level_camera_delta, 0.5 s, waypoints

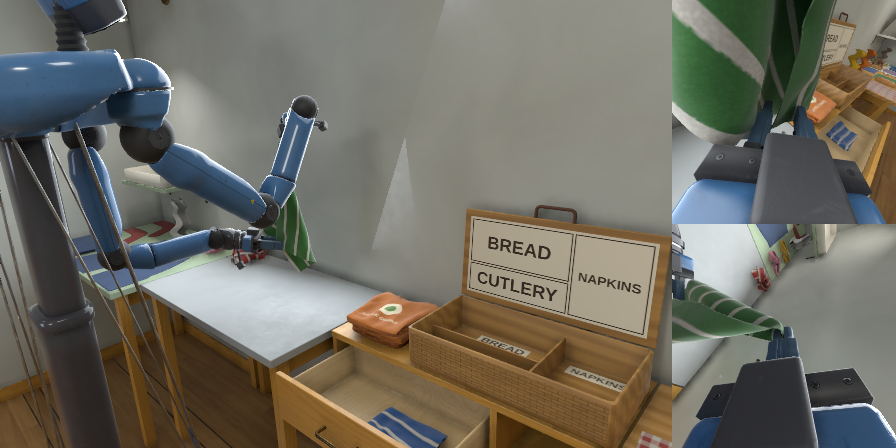R -178 155 1578, -38 50 78, -22 -87 45, 2. L -223 488 1553, 99 15 -4, -4 1 -100, 32. Base. Camera 1547, -2 27 96, 100 7 0

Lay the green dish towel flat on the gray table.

R500500500500500500499 L500500500500500500484 B500500500
